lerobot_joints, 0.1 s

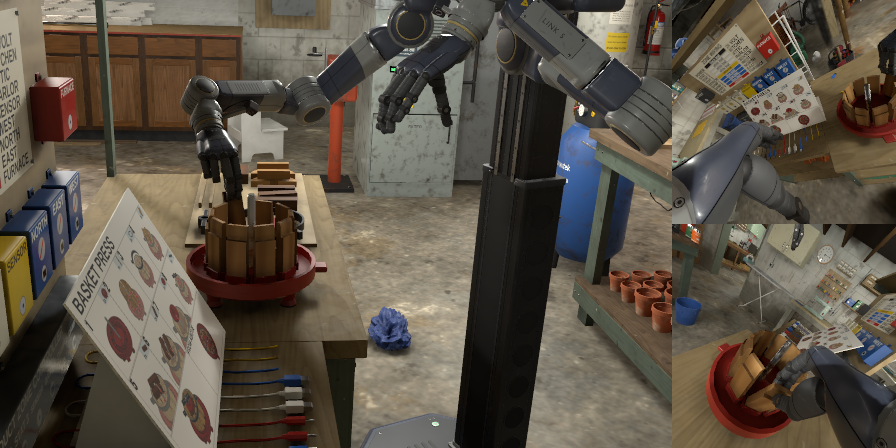R joints 29 53 -54 58 92 -80 -71, 548 -86 168, -6 28 -96, 12 96 27, 5, tips 15 35 125, 25 54 126, 7 56 125, -10 43 56, -22 42 51. L joints 84 79 -53 128 80 -97 35, 371 300 384, 0 0 -100, -100 0 0, 96, tips 15 12 123, 21 -106 124, 4 -106 125, -13 -107 122, -28 -104 102. Torso joints 729. Base. Camera 991 1280 621, -42 -84 -34, -90 43 4
{"right_j1.pos": 29.4, "right_j2.pos": 52.8, "right_j3.pos": -53.9, "right_j4.pos": 57.7, "right_j5.pos": 91.7, "right_j6.pos": -80.5, "right_j7.pos": -70.7, "right_grip.pos": 5, "right_thumb_x.pos": 14.9, "right_thumb_y.pos": 35.1, "right_thumb_z.pos": 124.7, "right_index_x.pos": 24.6, "right_index_y.pos": 53.9, "right_index_z.pos": 125.8, "right_middle_x.pos": 7.0, "right_middle_y.pos": 56.0, "right_middle_z.pos": 125.4, "right_ring_x.pos": -9.7, "right_ring_y.pos": 43.2, "right_ring_z.pos": 56.0, "right_little_x.pos": -21.9, "right_little_y.pos": 41.9, "right_little_z.pos": 50.7, "left_j1.pos": 84.3, "left_j2.pos": 78.8, "left_j3.pos": -52.6, "left_j4.pos": 128.0, "left_j5.pos": 80.0, "left_j6.pos": -96.8, "left_j7.pos": 35.0, "left_grip.pos": 100, "left_thumb_x.pos": 15.1, "left_thumb_y.pos": 12.0, "left_thumb_z.pos": 123.1, "left_index_x.pos": 21.1, "left_index_y.pos": -105.7, "left_index_z.pos": 124.2, "left_middle_x.pos": 4.0, "left_middle_y.pos": -106.2, "left_middle_z.pos": 125.3, "left_ring_x.pos": -12.5, "left_ring_y.pos": -106.9, "left_ring_z.pos": 121.5, "left_little_x.pos": -28.1, "left_little_y.pos": -104.4, "left_little_z.pos": 102.2, "t1.pos": 728.6, "forward.pos": 0.0, "left.pos": 0.0, "turn_left.pos": 0.0}

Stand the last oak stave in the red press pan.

{"right_j1.pos": 29.0, "right_j2.pos": 53.2, "right_j3.pos": -55.3, "right_j4.pos": 59.9, "right_j5.pos": 89.1, "right_j6.pos": -79.4, "right_j7.pos": -68.1, "right_grip.pos": 0, "right_thumb_x.pos": 16.8, "right_thumb_y.pos": 52.6, "right_thumb_z.pos": 118.9, "right_index_x.pos": 22.0, "right_index_y.pos": 44.4, "right_index_z.pos": 122.1, "right_middle_x.pos": 6.1, "right_middle_y.pos": 48.7, "right_middle_z.pos": 122.1, "right_ring_x.pos": -9.9, "right_ring_y.pos": 42.6, "right_ring_z.pos": 55.8, "right_little_x.pos": -21.2, "right_little_y.pos": 41.1, "right_little_z.pos": 51.4, "left_j1.pos": 84.3, "left_j2.pos": 78.8, "left_j3.pos": -52.6, "left_j4.pos": 128.0, "left_j5.pos": 80.0, "left_j6.pos": -96.8, "left_j7.pos": 35.0, "left_grip.pos": 100, "left_thumb_x.pos": 15.1, "left_thumb_y.pos": 12.0, "left_thumb_z.pos": 123.1, "left_index_x.pos": 21.1, "left_index_y.pos": -105.7, "left_index_z.pos": 124.2, "left_middle_x.pos": 4.0, "left_middle_y.pos": -106.2, "left_middle_z.pos": 125.3, "left_ring_x.pos": -12.5, "left_ring_y.pos": -106.9, "left_ring_z.pos": 121.5, "left_little_x.pos": -28.1, "left_little_y.pos": -104.4, "left_little_z.pos": 102.2, "t1.pos": 728.6, "forward.pos": -0.1, "left.pos": -0.1, "turn_left.pos": 0.0}
